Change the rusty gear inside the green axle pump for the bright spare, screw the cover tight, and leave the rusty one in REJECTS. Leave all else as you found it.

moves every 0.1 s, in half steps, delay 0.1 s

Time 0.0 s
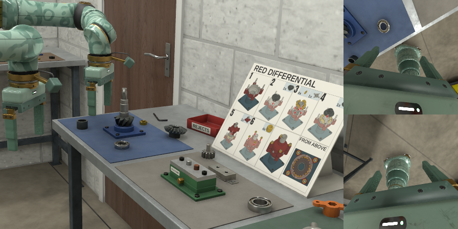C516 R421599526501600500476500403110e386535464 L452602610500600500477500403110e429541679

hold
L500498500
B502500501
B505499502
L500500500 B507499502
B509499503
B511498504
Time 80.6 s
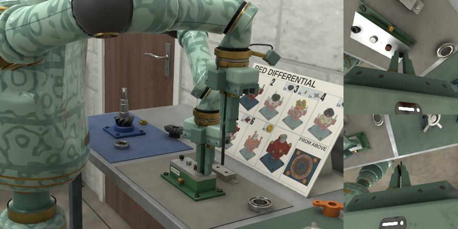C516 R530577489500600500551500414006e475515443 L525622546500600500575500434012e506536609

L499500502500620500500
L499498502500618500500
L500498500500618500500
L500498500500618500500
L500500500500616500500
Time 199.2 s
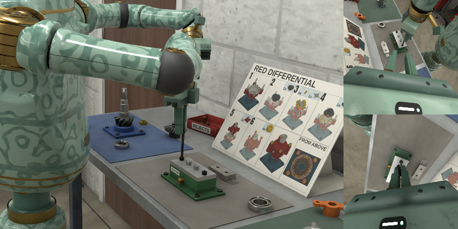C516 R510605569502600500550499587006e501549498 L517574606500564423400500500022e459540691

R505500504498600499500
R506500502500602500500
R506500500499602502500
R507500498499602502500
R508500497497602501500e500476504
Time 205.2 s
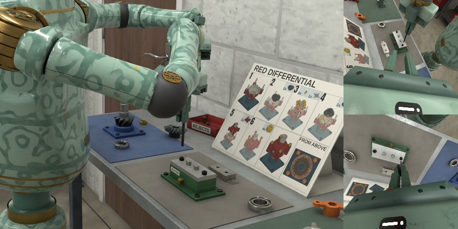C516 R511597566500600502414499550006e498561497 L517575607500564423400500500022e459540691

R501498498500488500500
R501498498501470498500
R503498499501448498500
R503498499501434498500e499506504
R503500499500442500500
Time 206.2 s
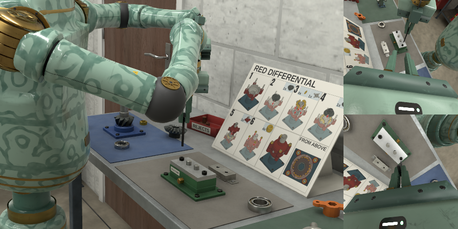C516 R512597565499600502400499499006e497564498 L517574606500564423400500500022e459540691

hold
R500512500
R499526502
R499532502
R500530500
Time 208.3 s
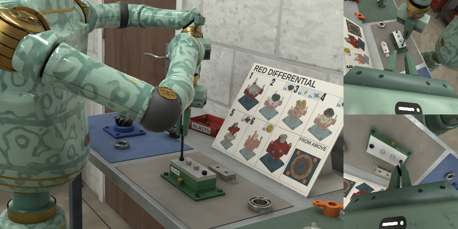C516 R511606566500600502405499531007e495569497 L517575607501564423400500500022e459540691

hold
hold
hold
R498492499
R498484499
R498472499500506500500
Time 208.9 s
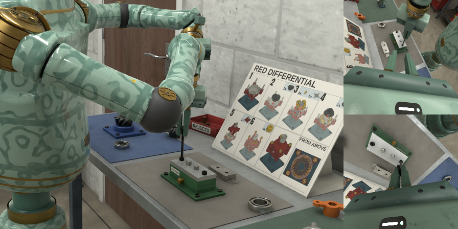C516 R511605566500600502402500522006e495569497 L517575607500564423400500500022e459540691

R499470497502516501500 L499498497500500500503
R500474496506548500500 L499498487500504500500
R500482494512584502500e504486472 L497496469500510500500
R500484494515602506500e500490466 L495494440500518500500
R501486492516606508500e501486464 L494492419502526501500
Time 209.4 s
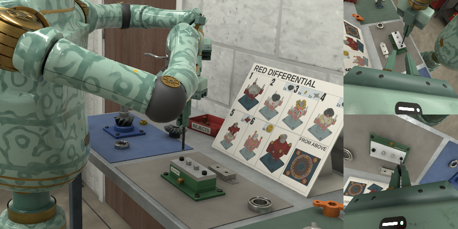C516 R511599565502600507417498555006e498563493 L517574603498564423400500503025e462540690

R499486491517610511500e500484461 L492494407501528498500
R498486493518610515500e500486461 L490498407500526500500
R498484493518610520500e499486463 L488506419500520500500
R500484494520606520500e496488464 L489514438498512499500
R500484494521606523500e494490464 L487522450498506499500
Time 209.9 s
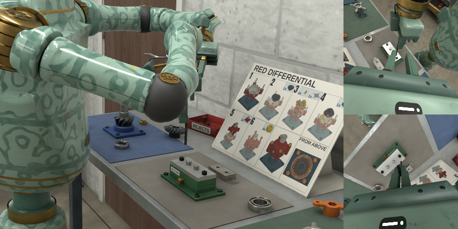C516 R511595563505598521505479598006e497559483 L515574580480565426403500526025e481542677

R498484493522606527500e494490466 L486530458
R498484493522606532500e492492465 L487528465
R500484494523604534500e491492467 L493520474
R500484494523602536500e489494466 L494512487500500500500
R498484493524600539500e489496468 L497504497
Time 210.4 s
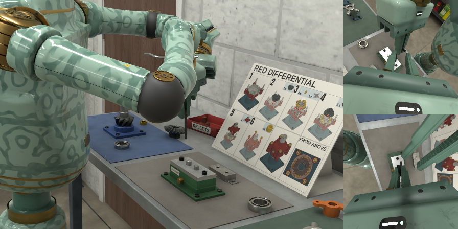C516 R512591561509593535588476541006e496556474 L512581569478564426404500529025e486545671

R498484493524602543500e487498467
R499486491525600546500
R501484492527598547500 L500498500
R498484493528596549500
R498482493529594554500
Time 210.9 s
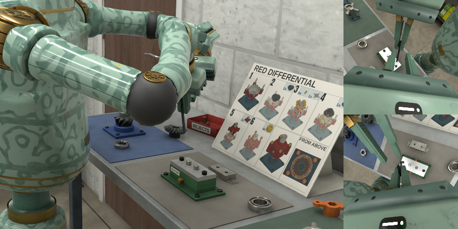C516 R512587559513587547585515449006e492555465 L512581569478564427404500529025e487545671

R500482494530592556500
R500484494529588558500e483508472
R498486493527582557500e483510477
R500488494522562545500
R500490496517542530500
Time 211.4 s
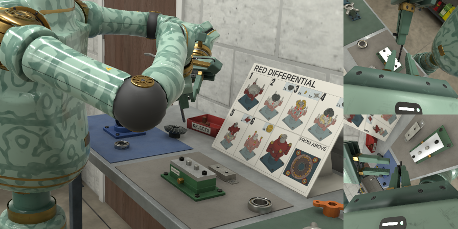C516 R512583557515579559502559420006e487556457 L512581569478564427404500529025e487545671

R498496499509522516500
hold
hold
hold
L497504492
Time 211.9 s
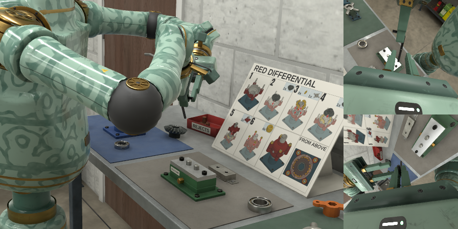C516 R512582557516577562477564427006e486556455 L512581569478564427404500529025e487545671

L493510485
L491516478
L491518478
L493516480
L495512485
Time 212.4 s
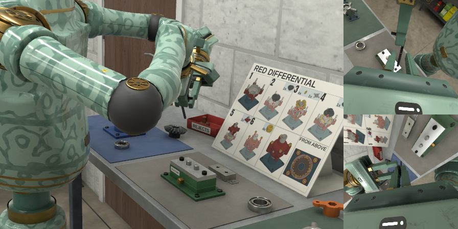C516 R512582557516577562478564426006e486556455 L511585564478564427404500529025e488547668

L497506492
hold
L498500499
L498498499500500500475
hold
hold
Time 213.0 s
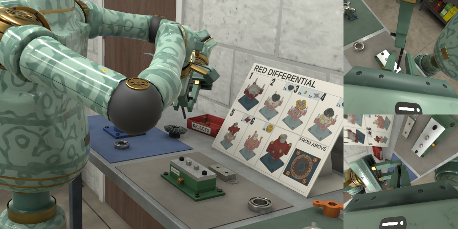C516 R512582557516577562478564426006e486556455 L510586562478564427404500529024e489548667

hold
hold
hold
R498498499500500500520
hold
hold
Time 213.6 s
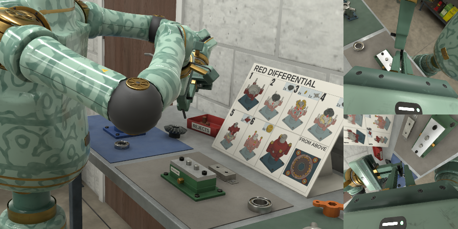C516 R512582557517577562478564427026e486556455 L510586562478564427404500529006e489548667

R500500500 L500500500
R498494495
R495482485
R490466464497500501540
R481450437493500502540
R473464419483500504540 L496500509
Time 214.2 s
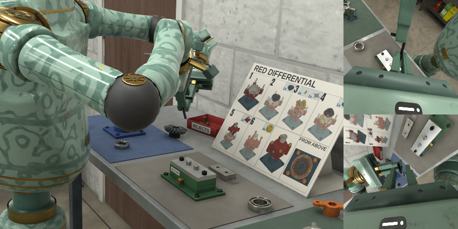C516 R511578553517577561477563426033e485553452 L510586562478564427404500529006e489548667

R469498407471498508540 L495502526504498500500
R468524403464498510538 L492504555510496502500
R467532402460500510500 L489508586516494502500
R467536402460500510500 L484510610520494503500
R466534404460500510500 L481512619522492504500e434470561
